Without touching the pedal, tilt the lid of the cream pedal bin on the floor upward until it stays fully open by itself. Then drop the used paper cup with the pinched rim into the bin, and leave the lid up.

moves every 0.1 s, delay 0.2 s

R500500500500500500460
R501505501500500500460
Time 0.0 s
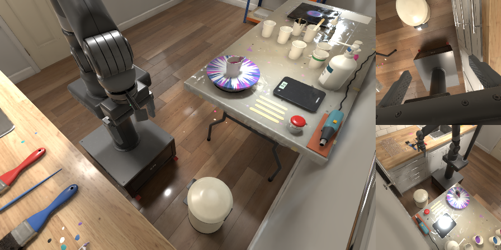C553 R464613330500600500437500423110e413514407

R501514504500500500460
R502527507
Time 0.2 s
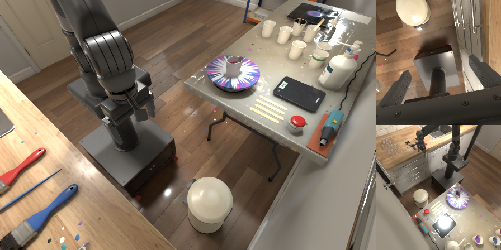C553 R464614330500600500436500423109e413514406

R503538511500500500460
R504548513500500500460
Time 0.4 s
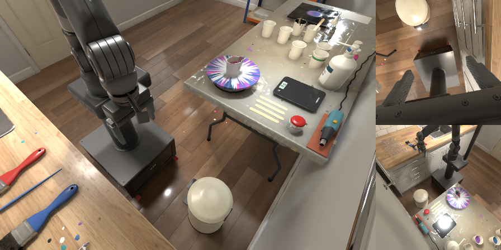C553 R464617331500600500436500423096e414515406

R505553514500500500460
R505555515500500500460
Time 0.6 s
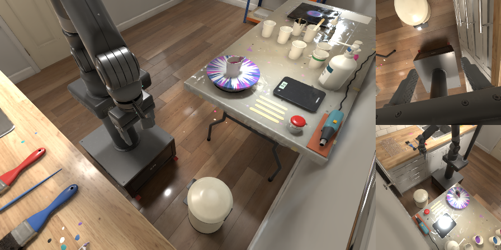C553 R465625333500600500436500423078e415515404

R505556515500500500460
R504556515500500499460
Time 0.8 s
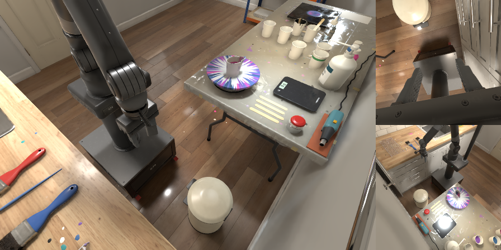C553 R466639336500600500436500423055e420517399

R504556515500500499460
R504556515500500500463
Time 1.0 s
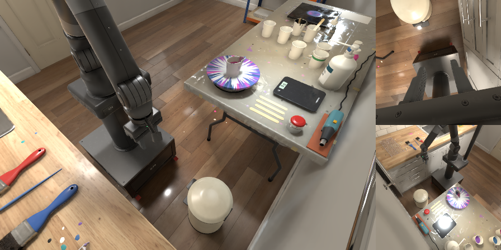C553 R467648338500600500436500423042e422519397

R505556515
R505556515
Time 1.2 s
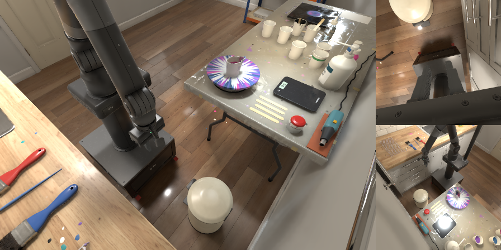C553 R468662342500600500436500423019e430524389

R505555515
R505556515
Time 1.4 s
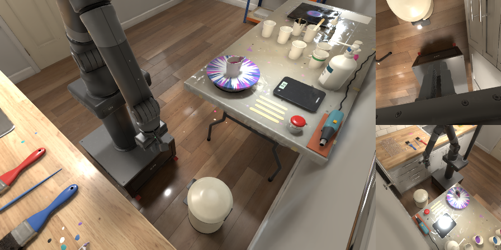C553 R469671344500600500436500423006e433526386

R505556515
R506556515499500499500
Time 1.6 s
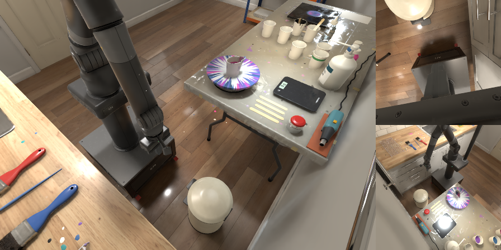C553 R470682347500600500436500423000e440531381

R506555514
R507556513497500496500
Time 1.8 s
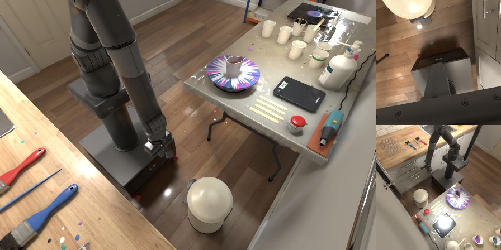C553 R471694350500600500436500423000e447539376

R508556512495500493500
R510555512492500490500
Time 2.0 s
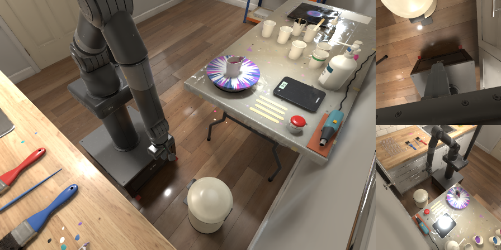C553 R472705353500600499436500423000e454547371

R511553511489500487500
R512550509487500485500
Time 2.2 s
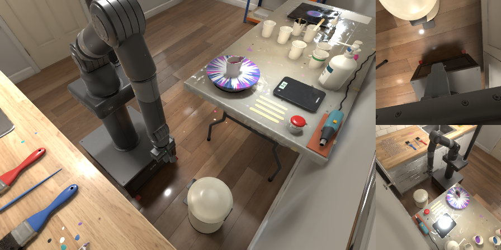C553 R474717355506600495437500423000e460556367

R512546507487500484500
R513543506487500483500
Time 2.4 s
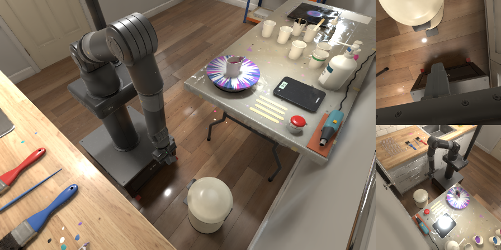C553 R476728357515598487437500423000e466567364

R512541505487500483500
R514540505487500484500
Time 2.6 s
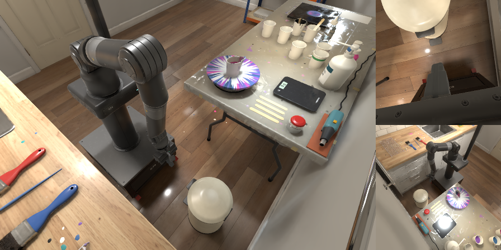C553 R479737359525594479437500423000e471579361

R516539504486500484500
R517540503486500484500
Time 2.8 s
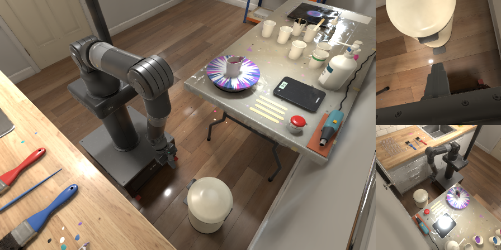C553 R481745360536589471437500423000e475592359

R518542501487500484500
R519545499487501484500
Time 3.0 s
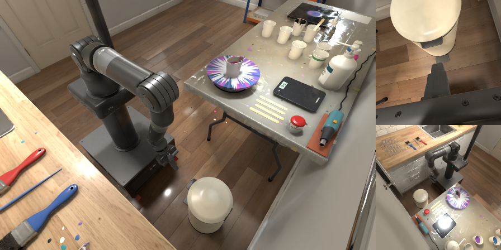C553 R485754361545582463437500423000e478606359

R518549499488501485500
R515550499490500488500
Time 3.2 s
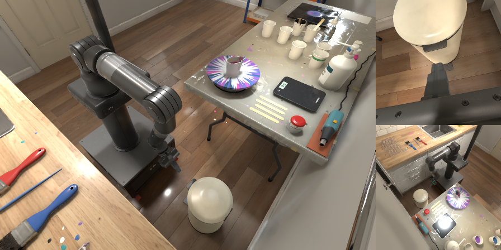C553 R488762361553573457437500422000e480621360

R511547498493500492500
R508538497496500495500
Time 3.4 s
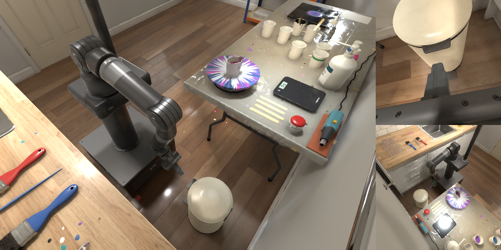C553 R492772361559564451436500423000e479637363

R505527497
R503515498
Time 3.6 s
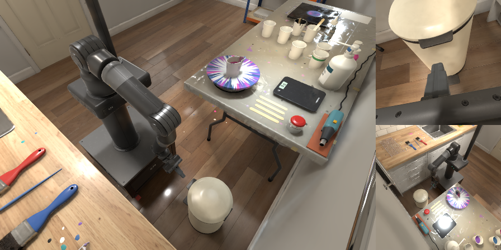C553 R494782361562559448436500423000e478650366

R501506499
hold
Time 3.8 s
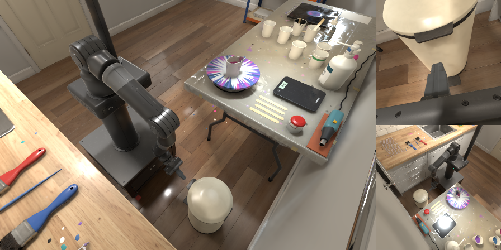C553 R494786360563557448437500423000e476656368

R500500500
hold
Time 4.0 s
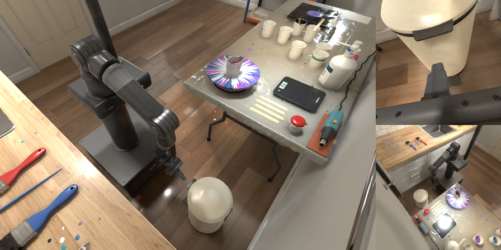C553 R494787360563558448437500423000e476658368

R501500499
R505499494
R510498489
R513497485
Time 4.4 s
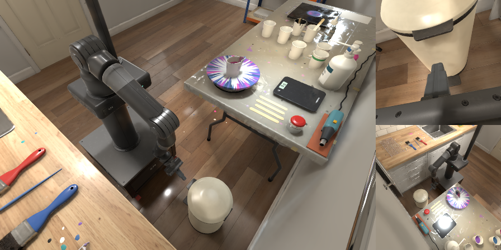C553 R495787360563558448437500423000e476658368

R513497485
R513496485
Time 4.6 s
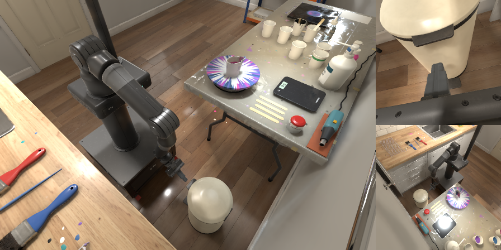C553 R497787357563557448437500423000e476657368

R513495486
R509489489
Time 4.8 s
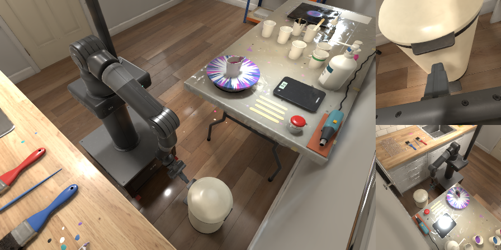C553 R500786354563558448437500423000e476655367

R505484494
R502478497
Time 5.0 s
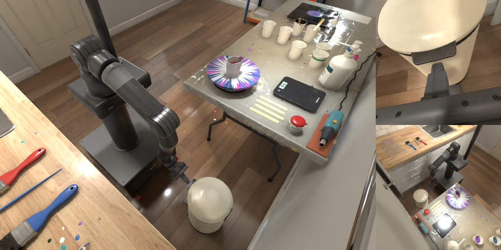C553 R502785352563558448437500423000e476654367

R502475498
R503470497
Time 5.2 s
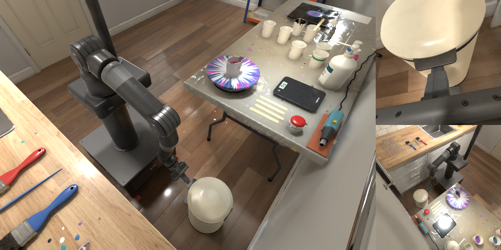C553 R503782351563558448437500423000e477650366

R505465496
R508458494
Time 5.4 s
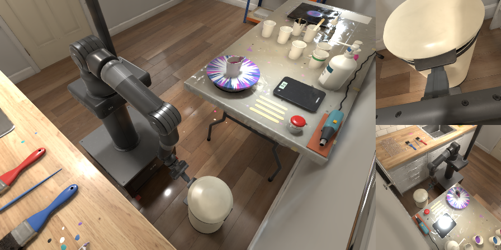C553 R503775350563558448437500423000e479643364

R511452492
R514450489500500501500
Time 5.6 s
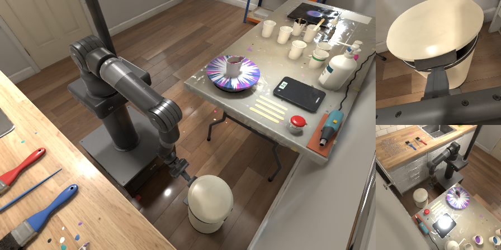C553 R504769350563558448437500423000e479639363

R516452487502500503500
R519454484504500505500
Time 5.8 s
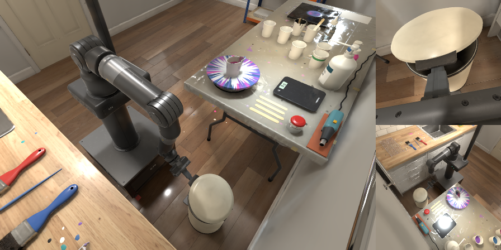C553 R506760348563558448436500423000e480630362

R522456482506500507500
R524459480507499508500
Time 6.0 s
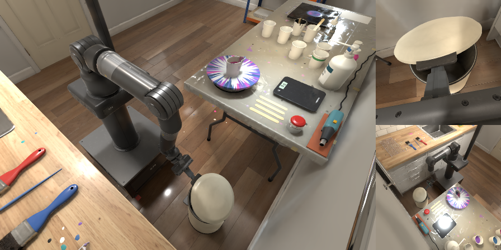C553 R509750345561560449436500423000e481619362

R526462479508499510500
R528465477509500511500
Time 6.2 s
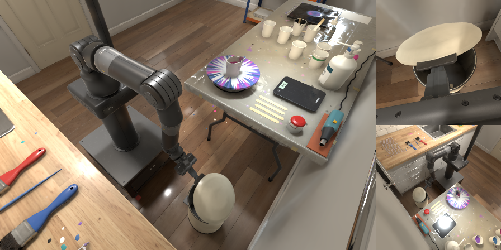C553 R514742342558566452436500423000e480606362

R530467476510500512500
R531470474510500512500
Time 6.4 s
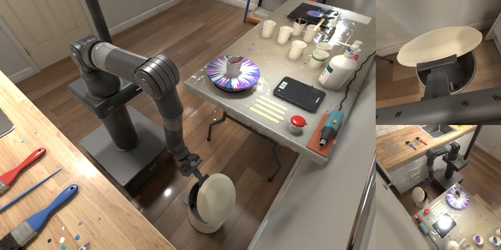C553 R520733336552574457437500423000e478590364

R532473473510500512500
R533477473509500511500
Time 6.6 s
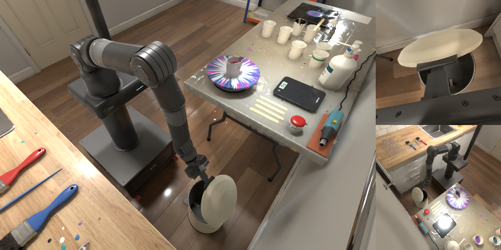C553 R525728333547579461437500423000e477586365

R533481473508500510500
R531487475507500508500
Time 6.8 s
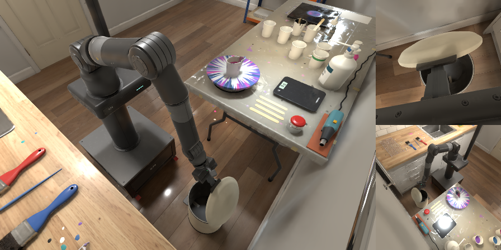C553 R531723327541585467436500423000e477580367

R527490477506500507500
R523493481504500505500
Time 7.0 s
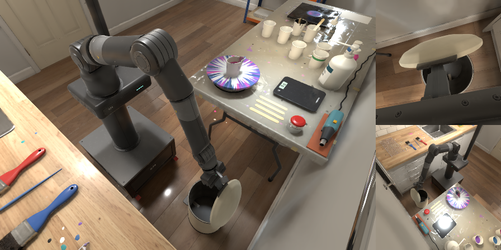C553 R538719322535589471437500423000e478579369

R521495483503500504500
R517498485502500503500
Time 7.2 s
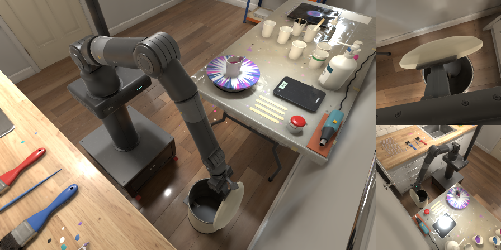C553 R543717318531592475437500423000e480582370

R516498487
R513499489501500501500
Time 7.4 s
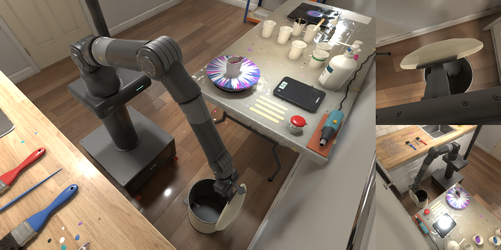C553 R547717315528593477437500423000e481584370

R511500490
R509500491
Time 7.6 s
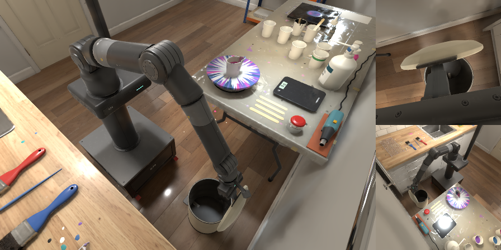C553 R550716312527594478437500423000e482587370

R509500493500500500500
R508500494
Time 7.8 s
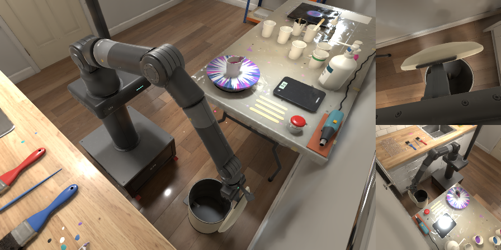C553 R552716310527594478437500423000e483590370

R507501495
hold
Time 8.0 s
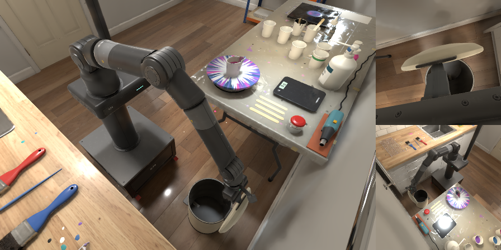C553 R554716309527594478437500423000e483592369

hold
R499498500
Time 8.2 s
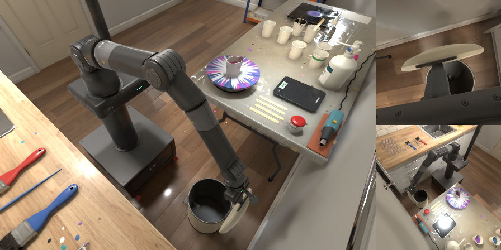C553 R555716308527594478437500423000e483594369

R495494505
R490489512
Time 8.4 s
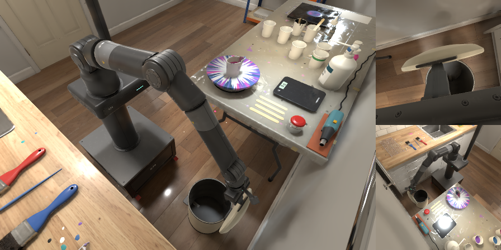C553 R555716308527594478437500423000e483594369

R486481524501500501500
R485474534501499502500
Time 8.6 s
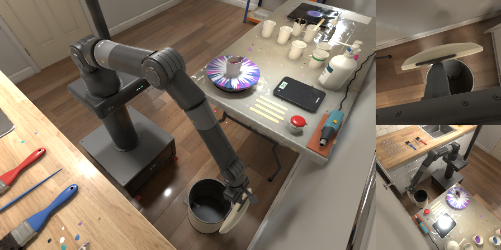C553 R554715309527594478437500423000e483593369

R487468543502497503500
R489466546503495504500
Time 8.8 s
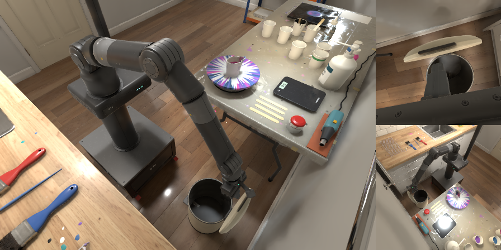C553 R551711314526594479437500423000e482586371

R491466549504493505500
R492465550504491505500
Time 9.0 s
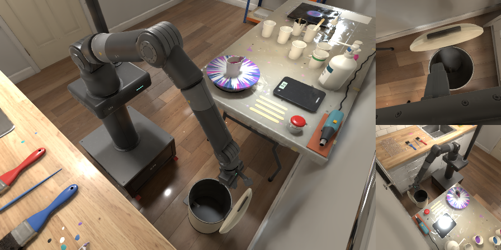C553 R548703325525595481439500421000e481573378

R492465550504489506500
R491465549503487506540
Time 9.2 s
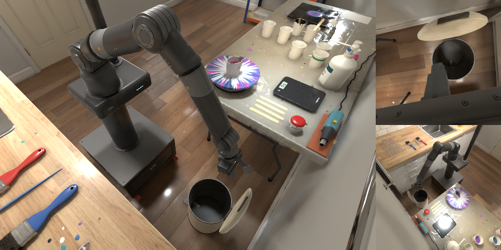C553 R547698333523596484443500418000e480569381

R491466549503485505540
R491465550502484504540
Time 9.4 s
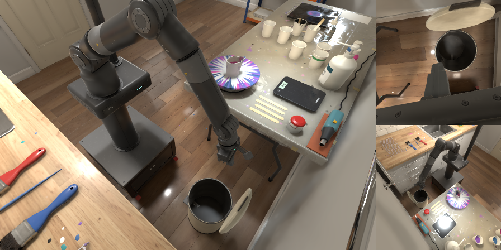C553 R545691343520597488449500414000e478561385

R492465549502483503540
R492465550501482503540
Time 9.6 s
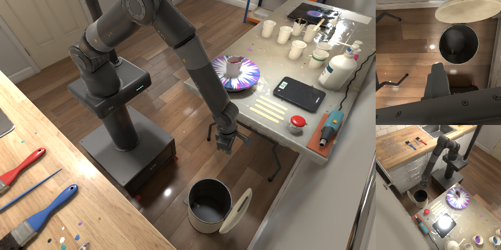C553 R543684353519598492459500409000e475554390

R492465549501481502540
R492464550500481501540
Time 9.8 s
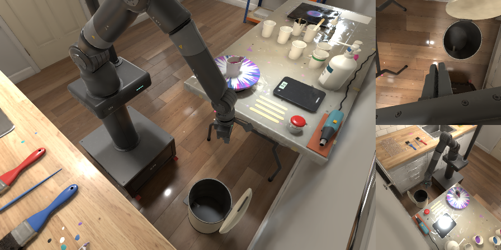C553 R541677362518598494469500405008e471547394

R493465548500481500540
R493465549500481500540
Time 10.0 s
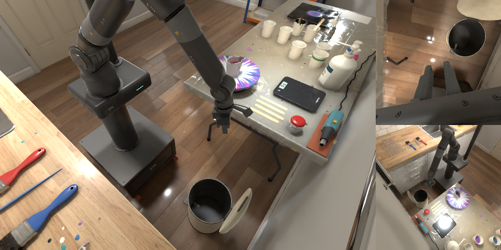C553 R540670372517598497482500402026e466541398

R493466548501482501540
R494466550501483501540
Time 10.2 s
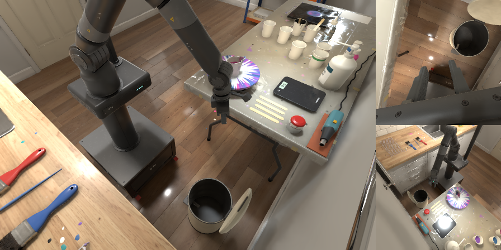C553 R538661385518598499499499400049e459533404

R496467550500484500540
R497468551500485500540
